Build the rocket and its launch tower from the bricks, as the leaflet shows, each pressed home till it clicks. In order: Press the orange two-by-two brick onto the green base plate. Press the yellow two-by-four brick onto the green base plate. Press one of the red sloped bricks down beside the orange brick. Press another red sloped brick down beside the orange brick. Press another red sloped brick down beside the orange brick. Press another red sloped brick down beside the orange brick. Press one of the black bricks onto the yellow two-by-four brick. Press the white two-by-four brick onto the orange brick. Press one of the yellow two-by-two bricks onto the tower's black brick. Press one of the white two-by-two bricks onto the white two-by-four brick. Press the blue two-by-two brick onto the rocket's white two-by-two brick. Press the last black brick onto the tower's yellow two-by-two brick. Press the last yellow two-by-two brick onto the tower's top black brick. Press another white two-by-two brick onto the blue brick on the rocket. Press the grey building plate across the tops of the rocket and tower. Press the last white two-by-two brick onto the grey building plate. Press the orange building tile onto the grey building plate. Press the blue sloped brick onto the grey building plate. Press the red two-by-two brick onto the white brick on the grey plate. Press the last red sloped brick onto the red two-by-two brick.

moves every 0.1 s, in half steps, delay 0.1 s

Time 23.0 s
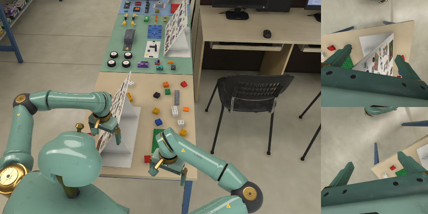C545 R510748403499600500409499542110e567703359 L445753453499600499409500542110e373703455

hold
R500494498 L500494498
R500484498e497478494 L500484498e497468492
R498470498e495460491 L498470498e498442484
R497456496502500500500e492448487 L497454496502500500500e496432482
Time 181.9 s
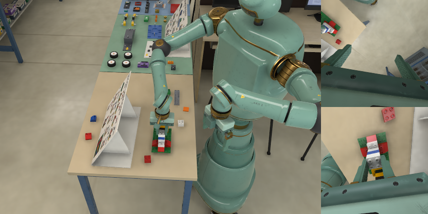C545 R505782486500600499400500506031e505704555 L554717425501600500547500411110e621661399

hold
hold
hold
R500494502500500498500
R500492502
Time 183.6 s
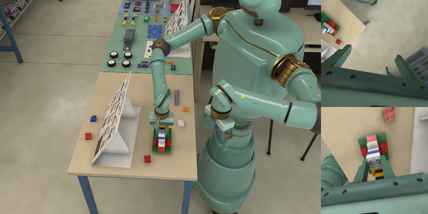C545 R506781486501600499400501506031e505704555 L554717425500600500547500411110e621661399

hold
hold
R502492502
R500486502
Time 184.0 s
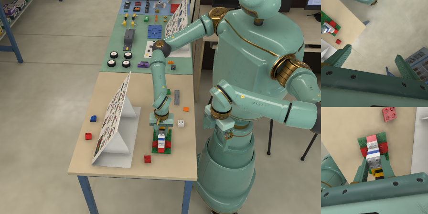C545 R505783486501600499400501506031e505705555 L554717425501600500547500411110e621661399

hold
hold
R502498500
hold
hold
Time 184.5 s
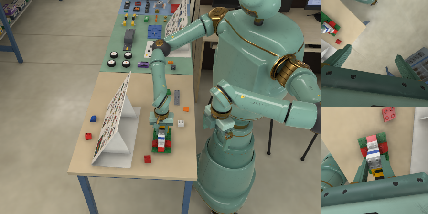C545 R505782486501600499400501506031e505704555 L554717425501600500547500411110e621661399

hold
R500494502
R500490502500500498500
R500494502
R500500502
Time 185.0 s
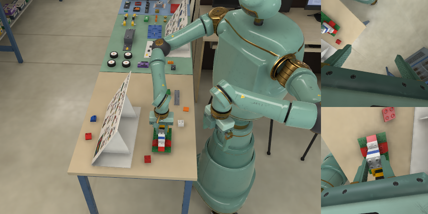C545 R505781486502600498400502506031e504704556 L554717425501600500547500411110e621661399

R502502500
R504500499
R502500502
R499498504
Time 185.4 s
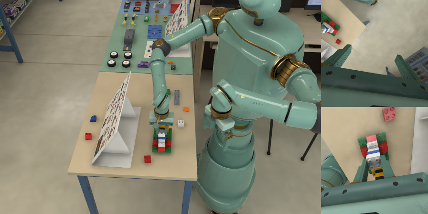C545 R506781486502600498400502506031e505704556 L554717425501600500547500411110e621661399

R496498503
R497498496
R504498497
R506500501
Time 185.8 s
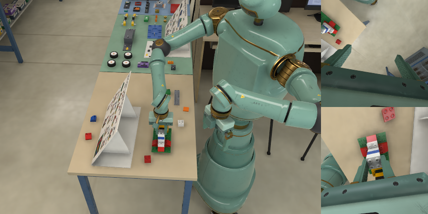C545 R505781486502600498400502506031e505704556 L554717425501600500547500411110e621661399

R502508502
R500516502
R500514502
R500504500
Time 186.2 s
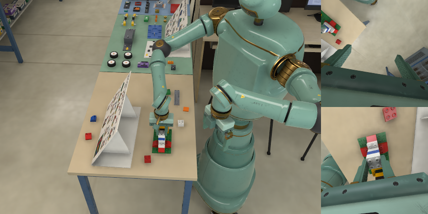C545 R505784486502600499400502507031e505705555 L554717425501600500547500411110e621661399

R500494500
R500488500
hold
R500494502
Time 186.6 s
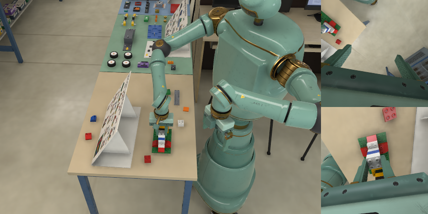C545 R505782486502600498400502506031e505705556 L554717425501600500547500411110e621661399

hold
hold
R502494502
R502490502500500502500
R502494502
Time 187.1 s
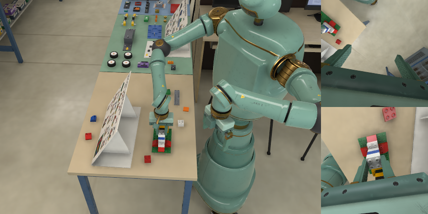C545 R505782486502600498400502506031e505704556 L554717425501600500547500411110e621661399

R502500502
R502502500
R504500499
R502500502
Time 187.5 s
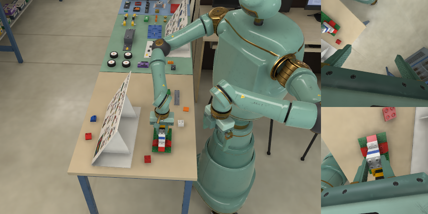C545 R506782486501600498400501506031e505704556 L554717425501600500547500411110e621661399

R499498504
R496498501
R497498496
R502498498
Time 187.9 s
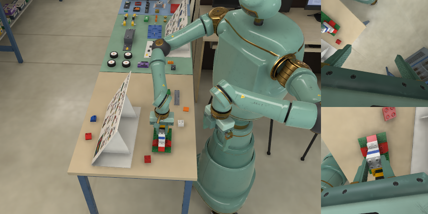C545 R506782486501600498400501506031e505704556 L554717425501600500547500411110e621661399

R506500501
R504508503
R500516502
R498512500
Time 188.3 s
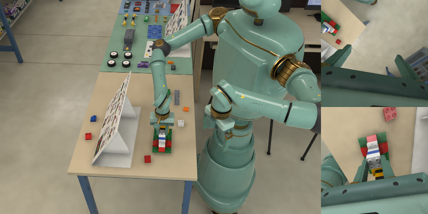C545 R506783486501600498400501506031e505705556 L554717425500600500547500411110e621661399

hold
R500498502
R500492502
R500490500
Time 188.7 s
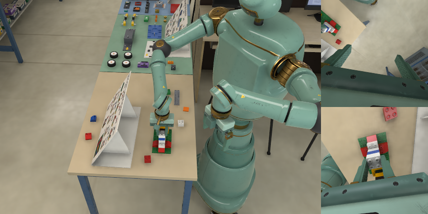C545 R506784486501600499400501506031e505705556 L554717425500600500547500411110e621661399

hold
hold
hold
R502494502500500502500
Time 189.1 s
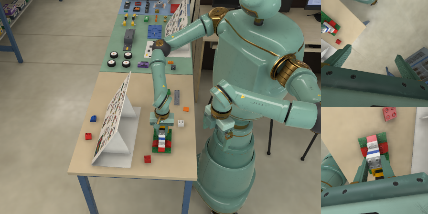C545 R506783486501600498400501506031e505705556 L554717425500600500547500411110e621661399

R502490502
R502494502
R502500502
hold
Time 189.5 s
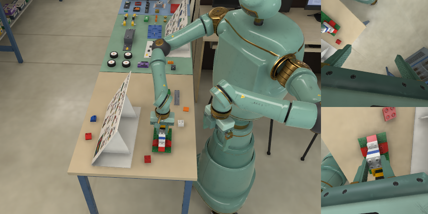C545 R506782486500600498400501506031e504704556 L554717425500600500547500411110e621661399

R504500499
R502500502
R499498504
R496498501
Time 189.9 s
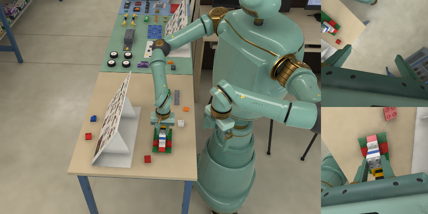C545 R506782486500600499400500506031e505704556 L554717425500600500547500411110e621661399

R497498496
R504498497
R506500501
R502508502
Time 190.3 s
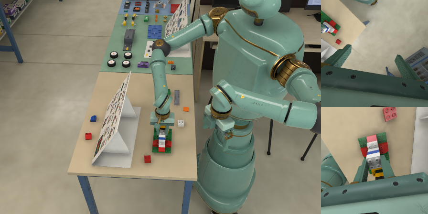C545 R506782486500600498400501506031e505704556 L554717425501600500547500411110e621661399

R498516502
R498514502
R500506502
R500500502
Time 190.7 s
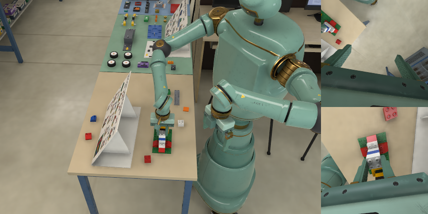C545 R506784486501600499400501507031e505705555 L554716425500600500547500411110e621661399

R500494502
hold
R502494500
hold
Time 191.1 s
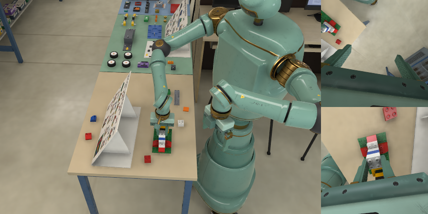C545 R506783486500600498400501506031e505705556 L554717425501600500547500411110e621661399

hold
hold
R500486500
R500476502
R500482502
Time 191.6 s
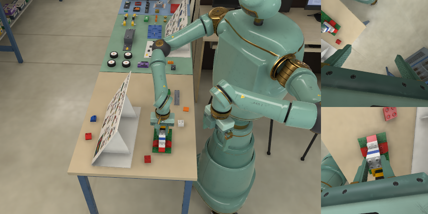C545 R506782486500600498400501506031e505704556 L554717425501600500547500411110e621661399

hold
hold
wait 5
R502494502
R502492502
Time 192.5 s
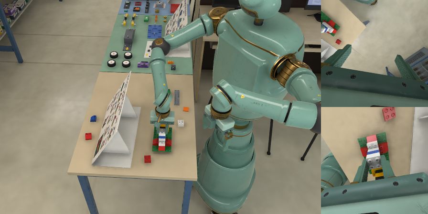C545 R506780486500600498400501506031e504703556 L554717425501600500547500411110e621661399

hold
R502500500
hold
R504500501
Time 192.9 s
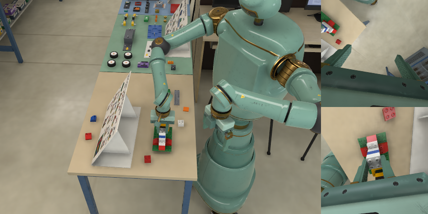C545 R506780486500600498400501506031e504703556 L554717425501600500547500411110e621661399

R501498504
R497498504
R496498501
R499498496
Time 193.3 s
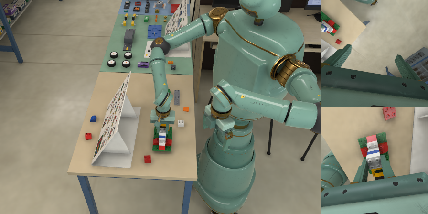C545 R506780487500600499400501506031e504703557 L554717425500600500547500411110e621661399

R503498496
R506500499502500502500
R504510503
R501518504
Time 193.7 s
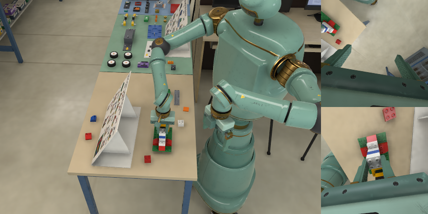C545 R507780486500600499400500506031e504703556 L554717425501600500547500411110e621661399

R498514502
R500502500
R500490500
R500484500
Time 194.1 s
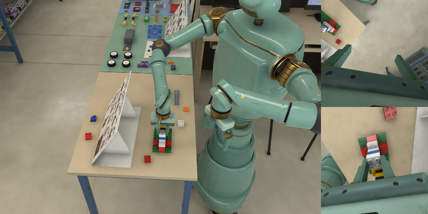C545 R506783486500600499400500506031e505704555 L554717425501600500547500411110e621661399

hold
hold
hold
R500494502
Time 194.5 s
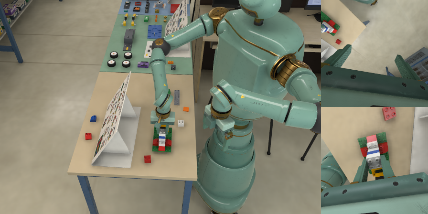C545 R506781486500600499400500506031e504703556 L554717425501600500547500411110e621661399

R500490502
R500494502
R502500500
R502502500
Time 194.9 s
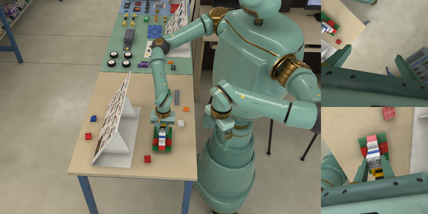C545 R506780487500600499400500506031e504703556 L554717425500600500547500411110e621661399

R504500499
R501500504
R499498504
R496498501
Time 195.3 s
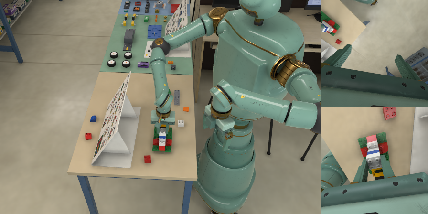C545 R506780487500600499400500506031e504703556 L554717425500600500547500411110e621661399

R497498496
R504498497
R506500501
R504508501
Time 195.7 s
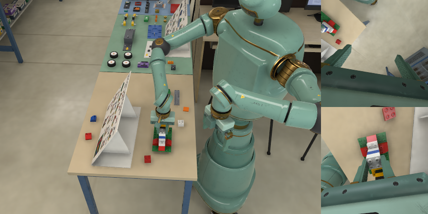C545 R507780486500600499400500506031e504703556 L554717425501600500547500411110e621661399

R500516502
R498514502
R500504500
R500490500
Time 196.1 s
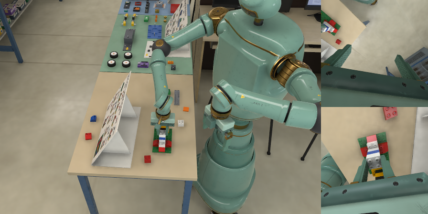C545 R506783487500600499400500506031e505705555 L554717425501600500547500411110e621661399

R500484500
R500488502
R502496502502500498500
hold
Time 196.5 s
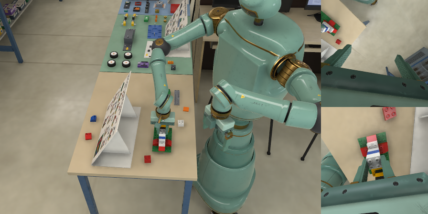C545 R506781487500600499400500506031e504703556 L554717425500600500547500411110e621661399

R500498500500500500500
hold
hold
R502494502
R502492502
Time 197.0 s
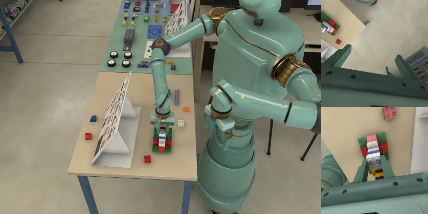C545 R506781487500600500400500506031e504703556 L554717425501600500547500411110e621661399

hold
R502500502
R502502500
R504502499
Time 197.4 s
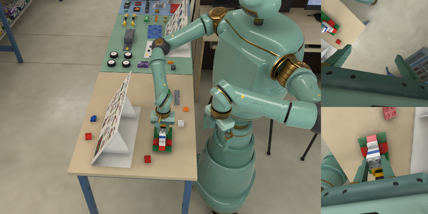C545 R507781487500600500400500506031e504703556 L554717425501600500547500411110e621661399

R502498502
R499498504
R496498501
R497498496
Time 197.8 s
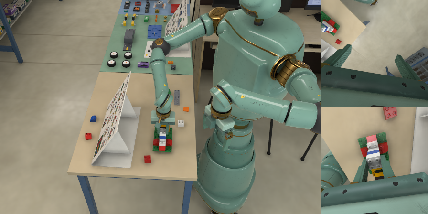C545 R507781487500600500400500506031e504703556 L554717425500600500547500411110e621661399

R504498497
R506500501
R503510504
R498516502
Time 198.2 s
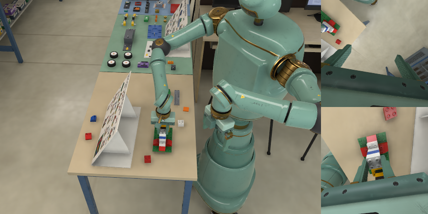C545 R507781486500600500400500506031e504703556 L554717425501600500547500411110e621661399

R498512500
R500502500500500502500
R502492500
R500486500
